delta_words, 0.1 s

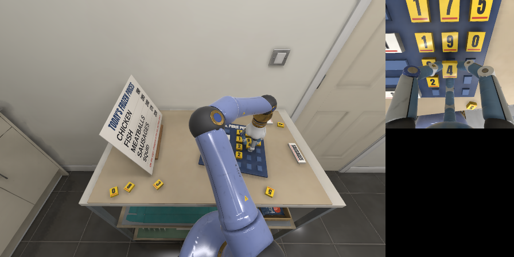R 286 624 498, 0 100 0, 72 0 -69, 31, tips 0 -24 146, 21 12 146, -19 11 146. Base. Camera 681, 0 71 70, 100 0 0

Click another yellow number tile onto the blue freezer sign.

R right 0 tipaway 0 close 15t500507497i491494496m508495496 B500500500
